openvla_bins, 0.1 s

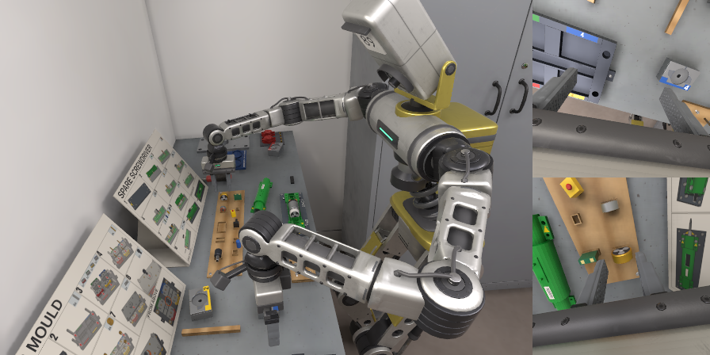R -157 37 1285, 7 85 52, -100 7 2, 38. L 5 271 717, 7 85 52, -14 -51 85, 110. Base. Camera 758, -7 -85 -52

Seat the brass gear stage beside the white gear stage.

128 132 131 128 127 128 88 128 128 128 128 128 128 255 128 128 128
